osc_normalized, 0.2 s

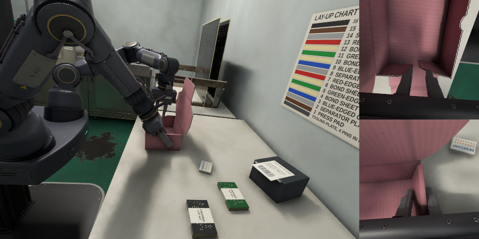R 528 -88 36, 61 3 -79, 5 -100 0, 24. L 493 98 73, -7 -1 -100, -100 -4 7, 25. Base. Camera 447 -726 392, 16 91 -37, 98 -11 14

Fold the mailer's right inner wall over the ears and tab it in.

[0.003, -0.038, 0.003, 0.002, -0.011, 0.007, 0.75, 0.000, 0.000, 0.000, 0.000, 0.000, 0.000, 0.54, 0.000, 0.000, 0.000]
